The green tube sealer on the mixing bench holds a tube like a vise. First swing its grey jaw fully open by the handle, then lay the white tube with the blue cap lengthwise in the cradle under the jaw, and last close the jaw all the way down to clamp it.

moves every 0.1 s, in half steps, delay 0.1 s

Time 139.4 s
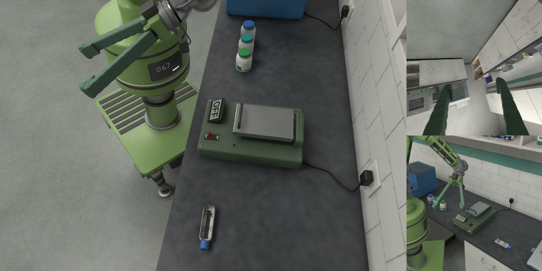C555 R422629386413539469528487405140e454532471

hold
R510506503500500496500
R524512507503502488497
R538520510504502477500
R549526515505502471495
R554530518507502467500
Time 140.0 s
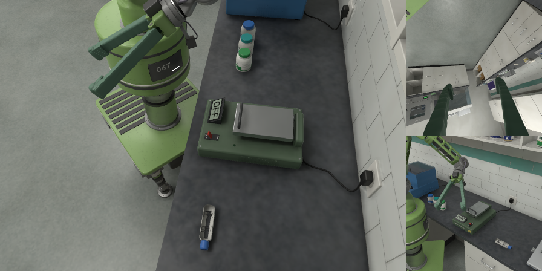C555 R428632387418550471526486404136e453531473

R559532518508504466500
R560530516507504465500
R560530516508502463497
R559530518508502463500
R557530517508502463500
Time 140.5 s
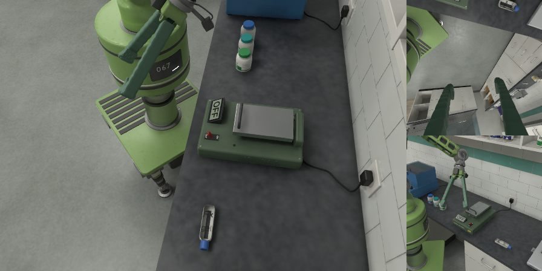C555 R445641392438575477519485403132e450529479

R557530517507502465500
R557530517507502465496
R557530517508500463500
R555528516508500463500
R555528516507502465500
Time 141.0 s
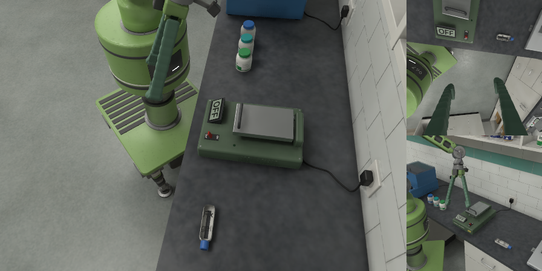C555 R461649397467593483512486402128e445528484

R557528517507502465496
R560528516505502464500
R559528518505502464500
R561528519505502464500
R562528517503502463496
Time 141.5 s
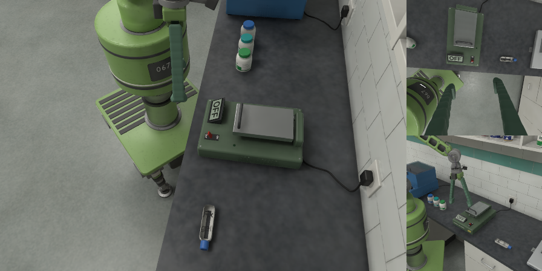C555 R477657402499599488506488401124e442527487

R563528518503502463500
R565530519503504463497
R570534519505506464500
R574536520505506464497
R572540519504506465500
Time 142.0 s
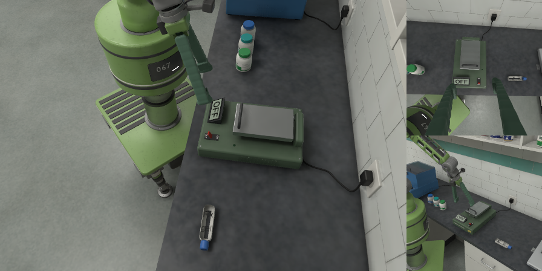C555 R496666407532594491498491400116e441527485

R567546516505508468500
R563550511505508471500
R557552505505508475496
R547552502505508480500
R538546501505508484500
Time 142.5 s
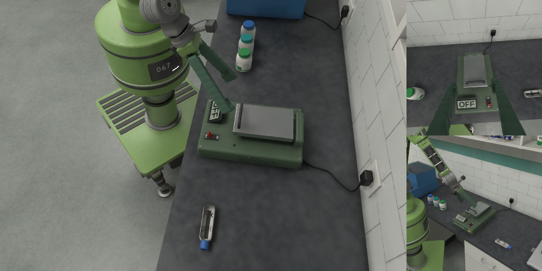C555 R513679409554584491489497401110e447531471

R530538501504506486500
R521528500502504489500
R510516499501504494500
R504506500
hold
